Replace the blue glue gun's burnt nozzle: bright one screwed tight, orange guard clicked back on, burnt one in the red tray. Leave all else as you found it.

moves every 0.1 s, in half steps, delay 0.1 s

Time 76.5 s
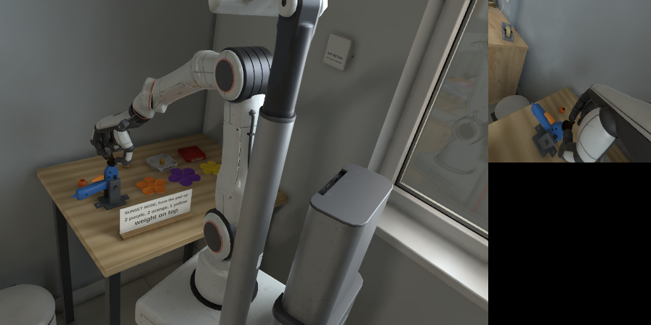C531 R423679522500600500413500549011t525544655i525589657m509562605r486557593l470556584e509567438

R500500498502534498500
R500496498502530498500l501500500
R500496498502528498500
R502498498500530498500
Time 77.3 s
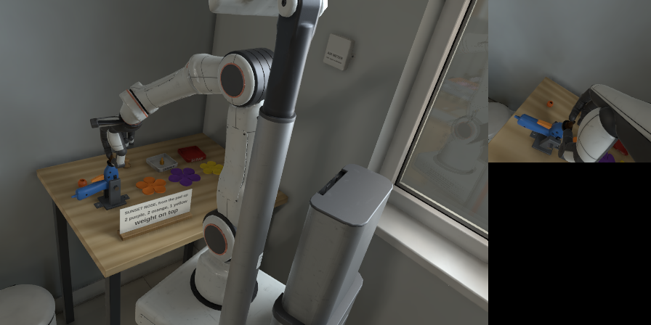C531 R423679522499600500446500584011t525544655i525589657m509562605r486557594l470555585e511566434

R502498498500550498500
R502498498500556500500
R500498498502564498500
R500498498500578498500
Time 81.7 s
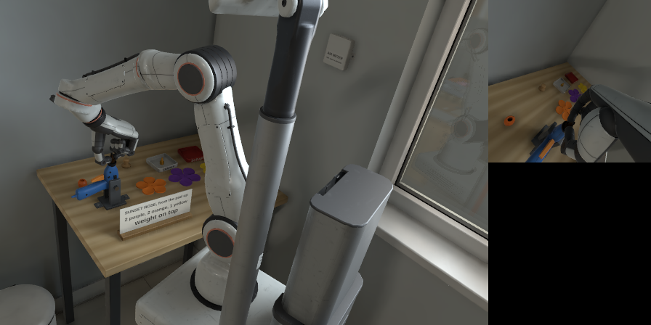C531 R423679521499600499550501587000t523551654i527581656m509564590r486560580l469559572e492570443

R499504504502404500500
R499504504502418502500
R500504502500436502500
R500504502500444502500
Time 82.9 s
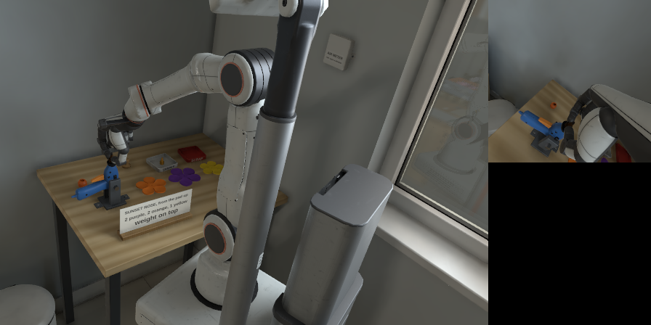C531 R422679522499600500430499571001t524550654i527581656m509564589r485561579l469560572e511566435

R498504498500470502500
R496504497498466500500
R496504497498462500500
R496504497498458502500
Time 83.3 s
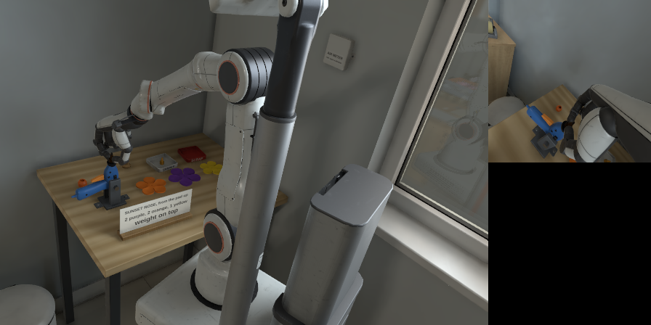C531 R422679522499600501415499553001t525550654i527581656m509564589r485561579l469560572e510566437

R496504497500450502500
R496504497500444502500
R496504497498436502500
R496504497498422502500
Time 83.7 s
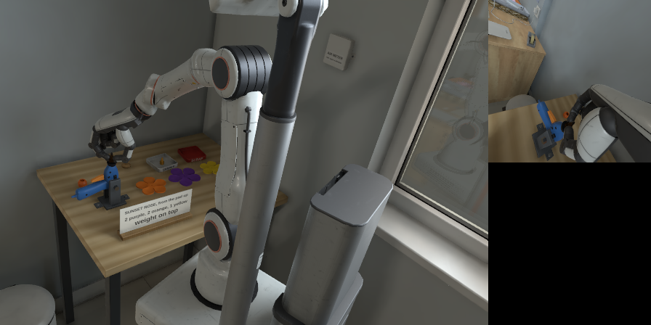C531 R422679523499600501403499524001t525550654i527581656m509564589r485561579l469560572e506568444

R497504495498412502500
R499504496498404502500
R499504496496400499500
R501504496496398497500
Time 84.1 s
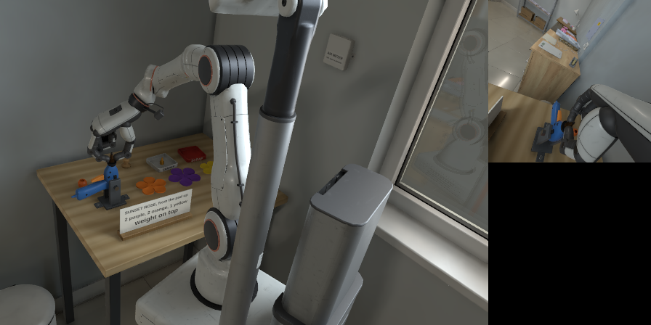C531 R421679522498600502411499454001t525550654i527581656m509564589r485561579l469560572e498573460

R501504496498402498500
R503504496496438499500
R502504498496478499500
hold
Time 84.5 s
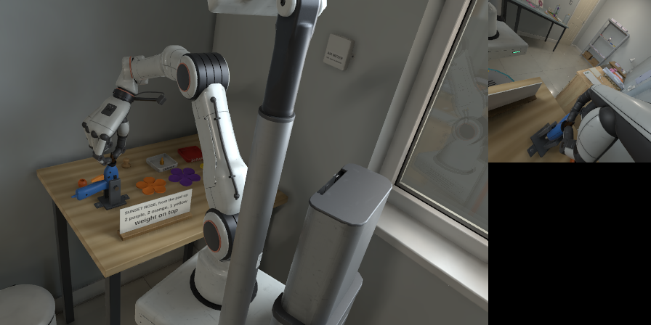C531 R421679522498600501458500409001t525550654i527581656m509564589r485561579l469560572e487583472

hold
R504504499498502498500t503512495i501488494
R504502499t501505499i500495498
R504500499498504500500t500499500i501500500
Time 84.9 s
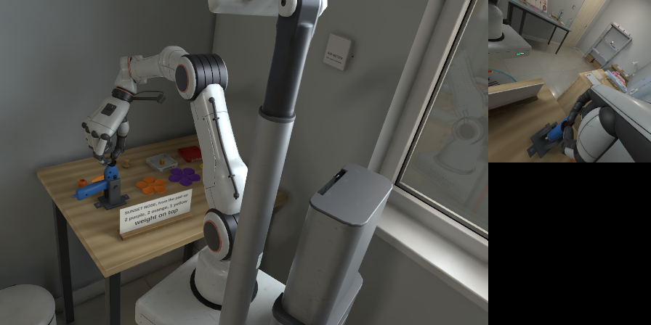C531 R421679522498600500459500409001t525550654i527581656m509564589r485561579l469560572e486584473

R502500500500512500500i501501500
R502500500500546500500t500498500i500502500
R504498501498584500500t501497500i500502500
R504496501498600502500t500495500i499506500m500499502r500499501l500499501
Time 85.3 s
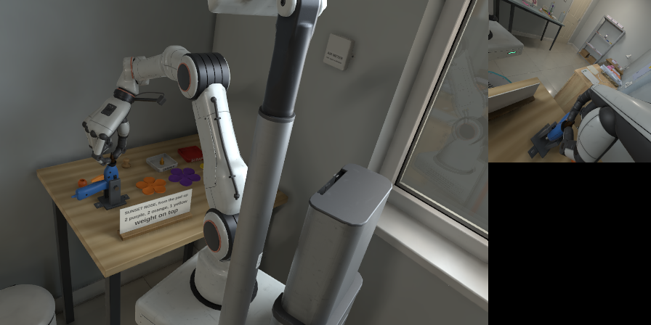C531 R421679522499600500445500417004t524549654i527583657m509564589r485561579l469560572e489581471

R504496501500604502500t500494500i498506499m500499508r500498506l501498505
R504496499502600502500t500497501m500497511r500498505l501498504
R504496499504592503500t500500501i499501500m500498511r500498509l501498508
R502496498504584503500m500500508r500500506l500499505
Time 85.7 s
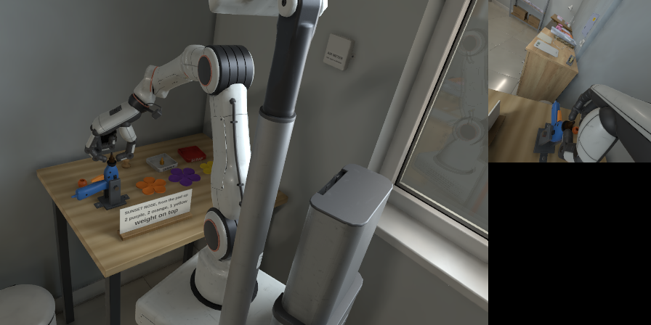C531 R421679522500600498403500478012t525543654i525590656m509562596r486559584l469558576e500571456

R503496496502572502500m500501505r500500505l500500504
R503496496502562500500r500500503l501500502
R502496498502554500500m500500502r500500503l501500502
R502496498502546500500r500500502l501500502
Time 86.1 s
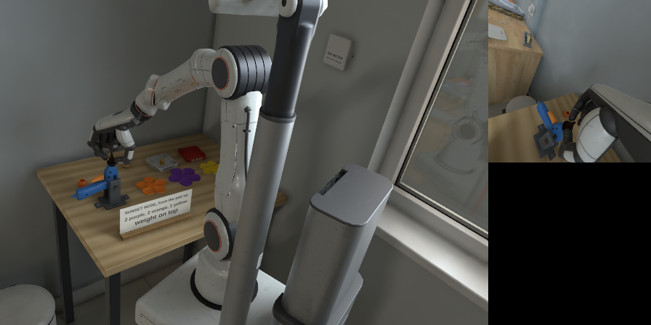C531 R422679522499600499406500533010t525544655i525589657m509562604r486558591l469557581e507567442

R500498498502540500500r500499502l501500502
R500498498502536500500l501499501
R500498498502532498500l501499501
R500496500502530498500
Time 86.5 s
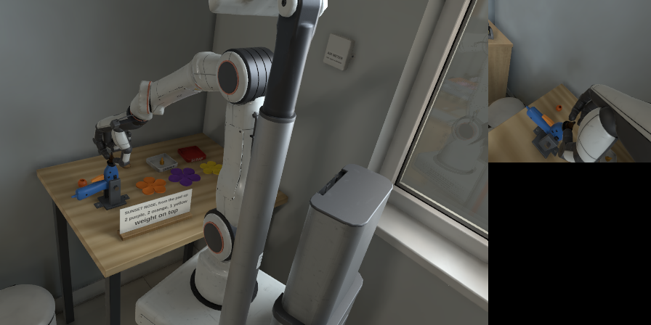C531 R422679522498600499421499561010t525544655i525589657m509562605r486557593l470556584e510566436

R500498498500530500500
R502500498500530500500
R502498500502528498500
R502498500500532498500
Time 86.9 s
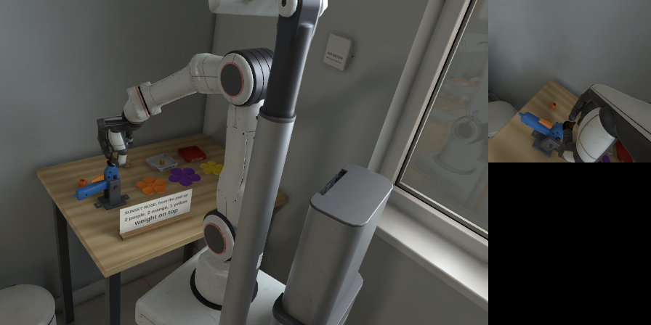C531 R422679522498600499437500578010t525544655i525589657m509562605r486557594l470556584e511566434

R500498498500534498500
R500498500500538500500
R502498500500548500500
R502498500500556498500
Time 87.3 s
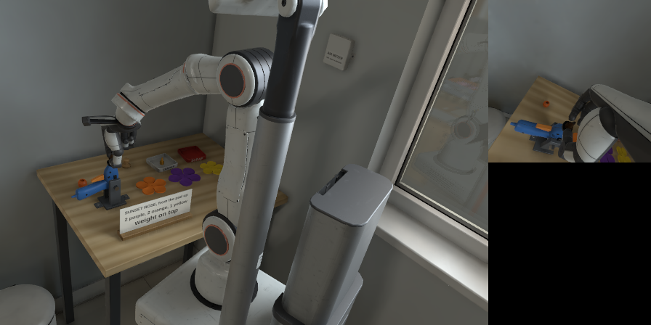C531 R422679522498600499459500591010t525544655i525589657m509562605r486557594l470556584e510566434

R500498498500562498500
R500498498500576498500
R501500496500590498500
R499500496498596498500
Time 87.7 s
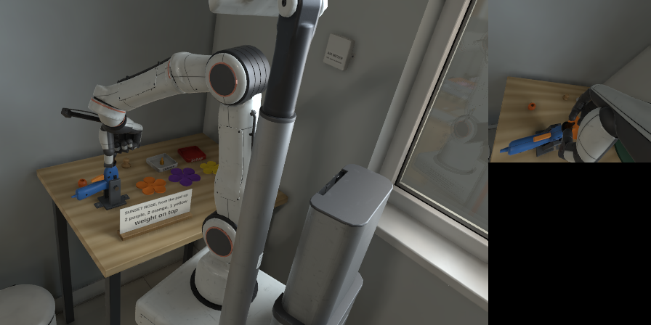C531 R422679521497600500507500600010t525544655i525589657m509562605r486557594l470556584e503567437

R499502494496598497500
R499502494496602497500
R499502496496606497500
R499502496494608497500
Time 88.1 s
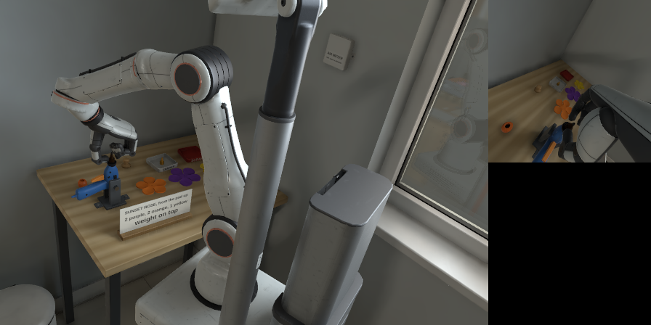C531 R422678521497600502573501568010t525544655i525589657m509562605r486557594l470556584e485573446

R499504496494608499500
R496504497494610501500
R496504497494608501500
R498502498494608501500
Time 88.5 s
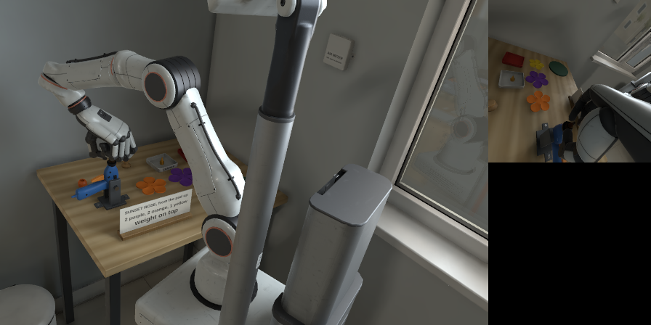C531 R421678521499600502600502491010t525544655i525589657m509562605r486557594l470556584e470585460

R498502498496608501500
R498500498495606503500
R500498498495598503500
R500496500497574504500
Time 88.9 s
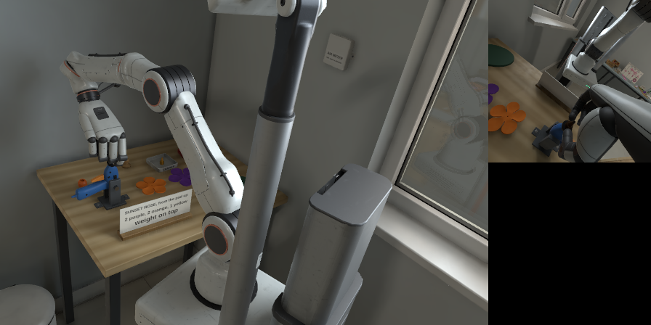C531 R421679521500600501562501421010t525544655i525589657m509562605r486557594l470556584e469593473

R498496498497538506500
hold
R500498498
hold
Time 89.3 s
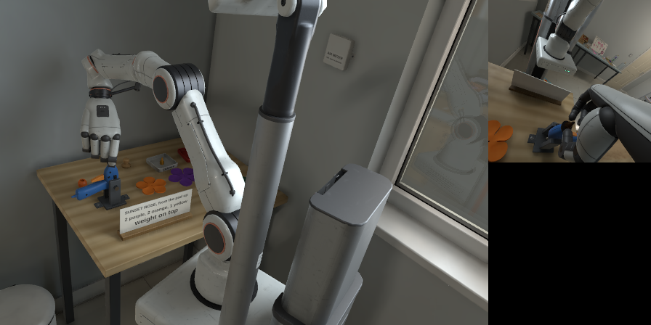C531 R421679521499600500531500405010t525544655i525589657m509562605r486557594l470556584e474592476

hold
R502498498500498500500t500502500i500498500
R502498498500498498500t500505500i500495500
R502498498500498498500i500495500
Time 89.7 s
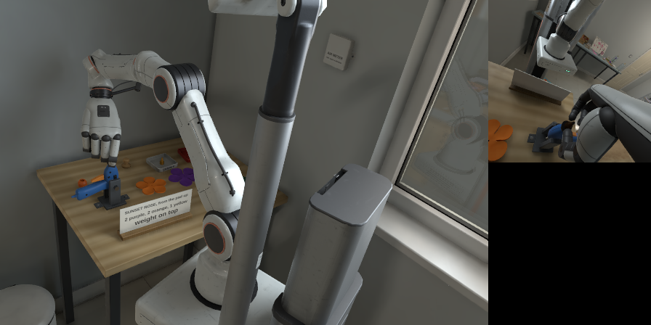C531 R421679521499600500532500405010t525544655i525589657m509562605r486557594l470556584e474592476

R502500500500496500500i500495500
R500500500500496500500t500498500i501495500
R500500498i501495500
R502500498500498500500t500501499i501497498
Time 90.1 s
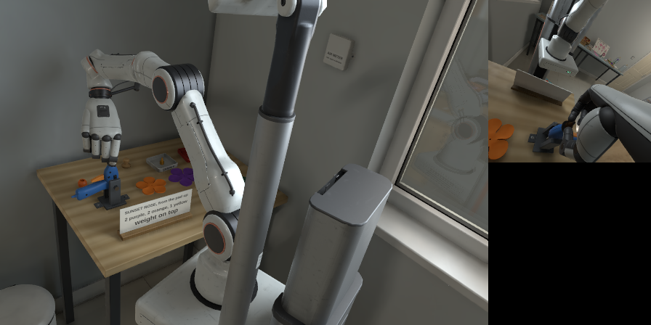C531 R421679521500600500534500406003t525548655i525584657m509562605r486557594l470556584e473593476

R502500500500490500500t501509496i501493495m500500496r500501497l500500497
R502502500500458500500t501515494i502488493m500499495r500500496l501500496
R502500498500426500500t501514494i502486493r500500496
R502498498502404500500t502514494i503485493m500500495r500500496l501501496
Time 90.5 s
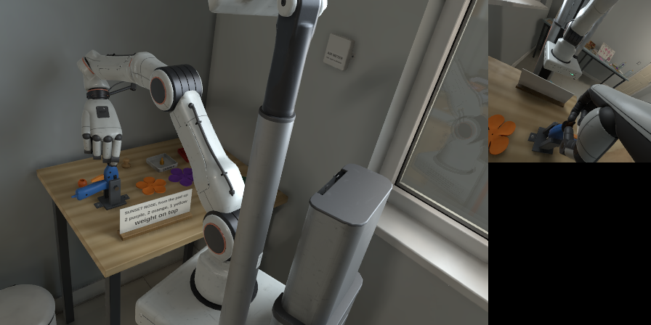C531 R421679521499600500547500412000t525550653i526582656m509562602r486557591l470556582e471593475

R502500498502396500500m500500495r500500496
R504500499500392498500r500501496l501501497
R504500501501390496500t501513494m500500496r500501496l500501497
R504500501502392498500m500500496r500501496l500501497
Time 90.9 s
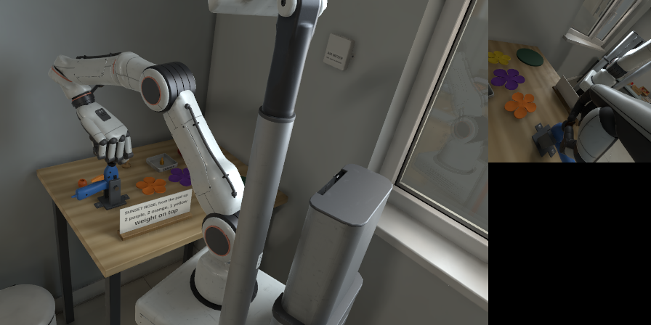C531 R422679520498600500595501469000t525551654i527582656m509561596r486557586l470557578e469589465

R506500501502390498500
R504500503502390498500m500501497r500501496l500501497
R504500503500392500500
R504500503500396500500i502485492m500502498r499502498l500501498
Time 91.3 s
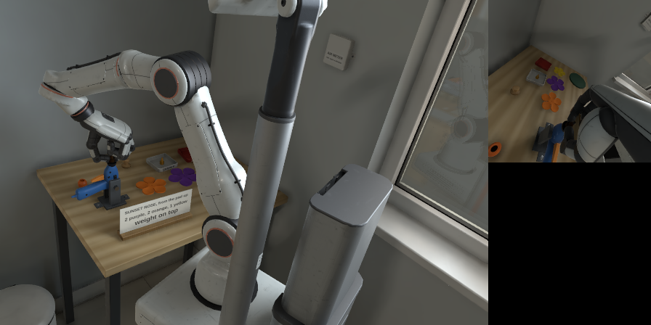C531 R422679520500600500586500550000t524551653i527582656m509561592r486558582l470558574e479577451

R502502502502400500500
R502502502502402502500m500502498r499502499
R502502502500404502500
R502502502500414502500
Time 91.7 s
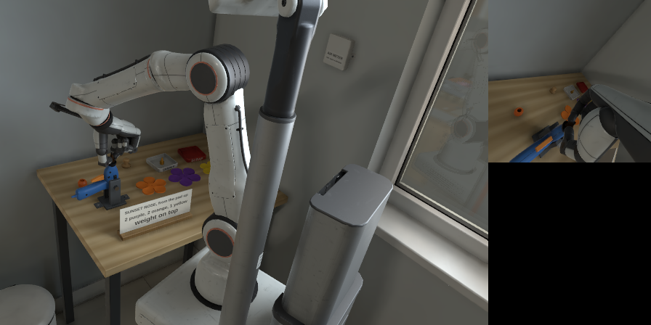C531 R423679521500600500534500594001t524550653i526581656m509563590r486560580l469559572e498568440

R502502502500428502500
R502502500500440502500
R502504500500448502500
R502504500500456502500
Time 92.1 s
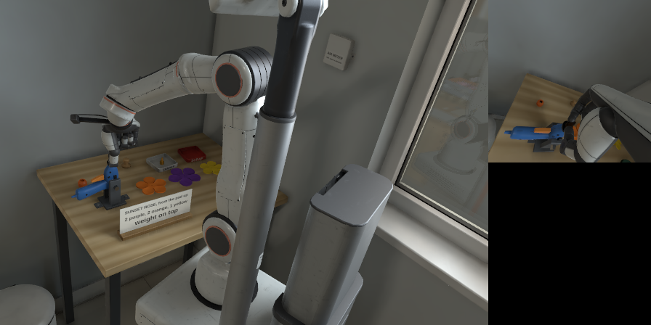C531 R422679521501600500468500595002t524550653i526581656m509565589r485561580l469559572e509566435

R502504500500464502500
R500504500498468502500
R500504500498470502500
R500504498498472502500
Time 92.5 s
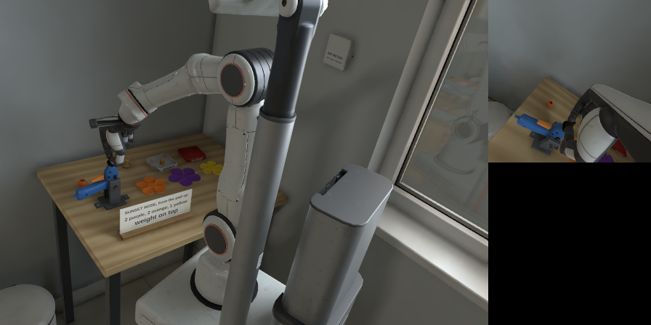C531 R422679522500600500440500580002t524550653i526581656m509565589r485561580l469559572e511566434

R500504498498474500500
R500504498498472500500
R500504498498470502500
R500504498498468502500
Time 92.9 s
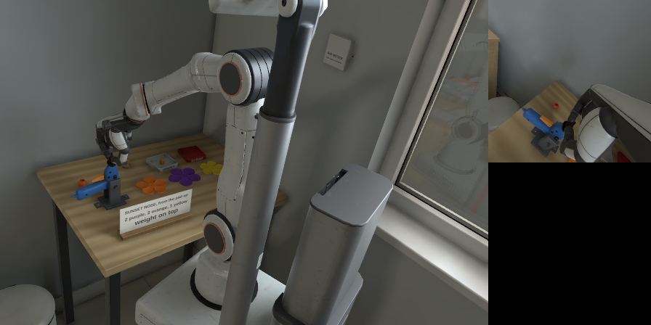C531 R422679522501600501424500565002t524550653i526581656m509565589r485561580l469559572e511566435

R500504498498464502500
R500502498498460502500
R498502498498452502500
R498502498496446501500
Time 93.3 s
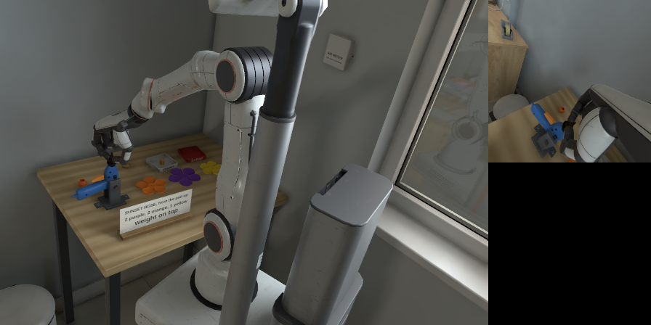C531 R422679522500600501409500542002t524550653i526581656m509565589r485561580l469559572e509567439

R498502498496440501500
R498502498496430501500
R498502498496420501500
R498502498496412501500
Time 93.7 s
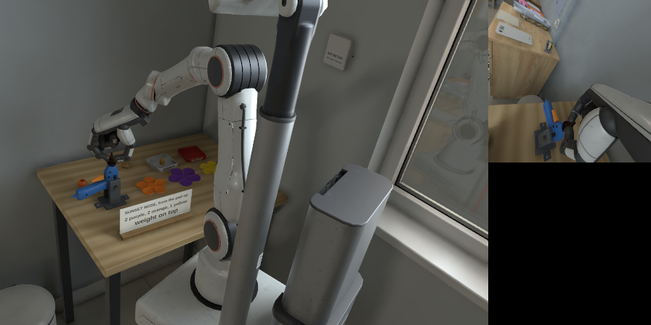C531 R422679522500600502400500496002t524550653i526581656m509565589r485561580l469559572e504569449

R498502498496404499500
R500502498496398499500
R501502496496398499500
R500502498496418497500
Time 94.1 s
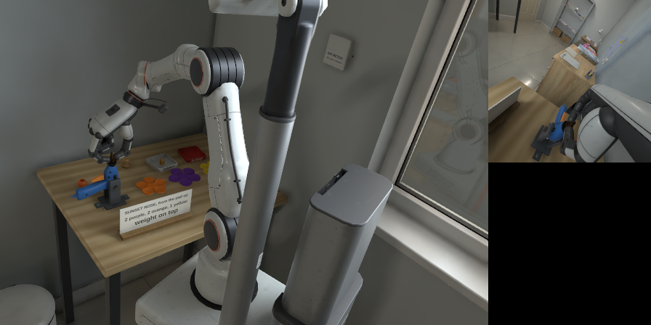C531 R421679522499600502429500430002t524550653i526581656m509565589r485561580l469559572e493577466

R500502498496460497500
R502502500496490497500
R502502500
hold
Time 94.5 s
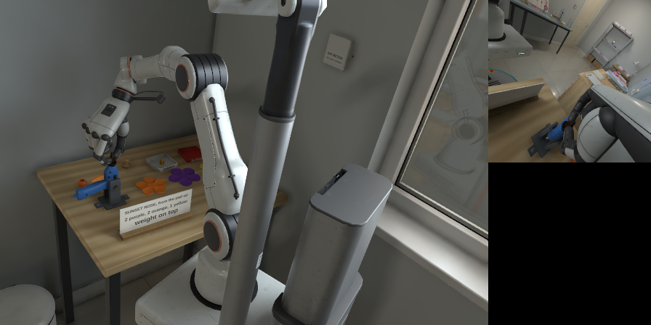C531 R421679521499600501460500408002t524550653i526581656m509565589r485561580l469559572e486583473

Rt501508497i502491496
Rt500501500i500499500
R502500500498504500500t500499500i500501500
R502498500t500498500i500502500
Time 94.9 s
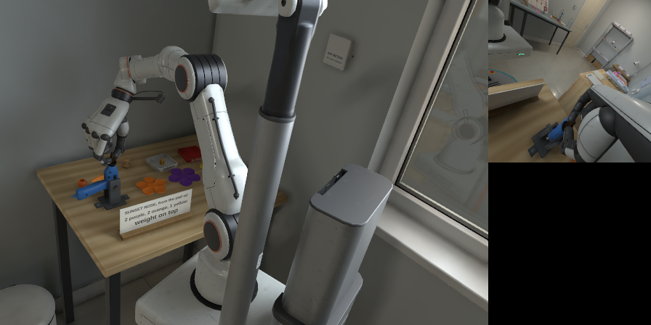C531 R421679521499600500460500408002t524550653i526581656m509565589r485561580l469559572e486584473

R502496500500524500500t500498500i500502500
R502496500500564498500t500497500i500502500
R502496498500594500500t500496500i499503500
R502496498500604502500t500498500i499503499
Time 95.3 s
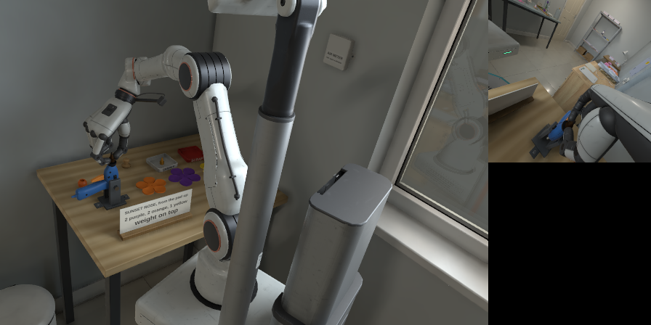C531 R421679522501600500440501420006t524547654i526585656m509565589r485561580l469559572e490581470

R504494501502604502500i499503500m500499503r500499502l500499502
R502494500502596502500m500498509r501499502l500498505
R502496498502588502500t500499501m500497510r501497509
R503496496504578503500m500498510r500498506l501498507
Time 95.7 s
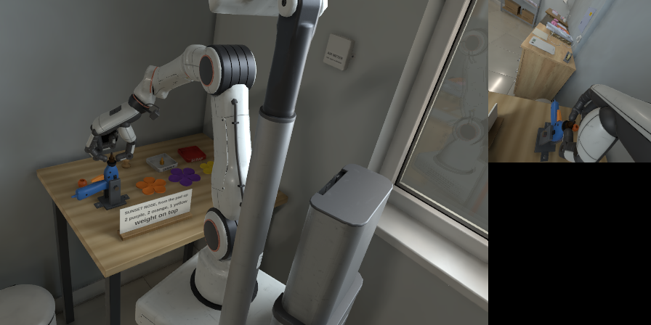C531 R422679522501600499403501475010t524545654i525588656m509564591r486560581l469558573e501571454

R503496496504568503500m499500507l501500505
R502496498504560503500m500500503r499500503l500500504
R502496498502552500500m500501503l501500502
R500496498502546500500r500500503l501500502
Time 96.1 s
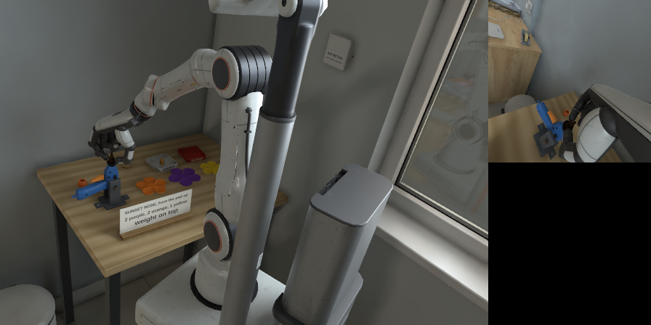C531 R422679522500600499405500530010t524544655i525589656m509561603r486558588l469556581e508567441

R500498498502540500500r500500503l501500502
R500498498500534500500r500500503l500499502
R500498498500532500500m500500501r500500503
R500498500502530498500
